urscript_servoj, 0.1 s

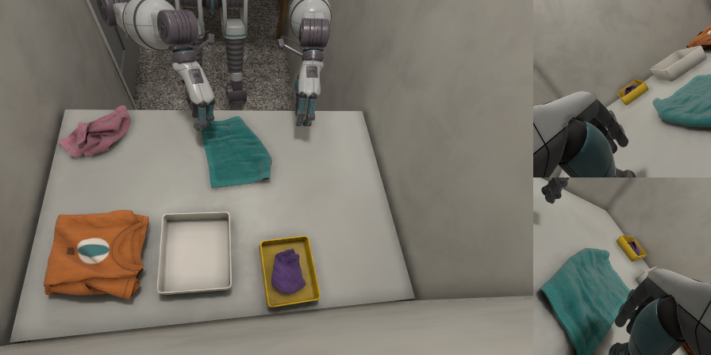R joints 7 16 -26 131 -4 -79 6, 487 -77 76, 17 -15 -97, 92 38 11, 26, tips 21 35 153, 30 81 155, 6 81 154. L joints -10 19 1 132 12 -51 8, 497 249 77, 37 -4 -93, -92 10 -37, 37, tips 21 -29 153, 30 -86 155, 6 -87 155. Torso joints 550. Base. Camera 1035 -42 822, -40 18 -90, 14 98 13
servoj([0.1177, 0.2817, -0.4536, 2.2949, -0.0724, -1.3724, 0.1043]) # right
rq_move(200) # right
set_thumb([0.021, 0.035, 0.153]) # right
set_index([0.030, 0.081, 0.155]) # right
set_middle([0.006, 0.081, 0.154]) # right
servoj([-0.1728, 0.3365, 0.0232, 2.3040, 0.2163, -0.8867, 0.1330]) # left
rq_move(176) # left
set_thumb([0.021, -0.029, 0.153]) # left
set_index([0.030, -0.086, 0.155]) # left
set_middle([0.006, -0.087, 0.155]) # left
set_torso([0.550])
set_base([0.000, 0.000, 0.0000])

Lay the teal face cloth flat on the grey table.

servoj([0.1279, 0.2755, -0.4311, 2.3275, -0.0638, -1.4069, 0.1131]) # right
servoj([-0.1101, 0.3371, 0.0070, 2.2870, 0.2190, -0.9451, 0.1392]) # left
rq_move(197) # left
set_thumb([0.021, -0.034, 0.153]) # left
set_index([0.030, -0.081, 0.155]) # left
set_middle([0.006, -0.081, 0.155]) # left
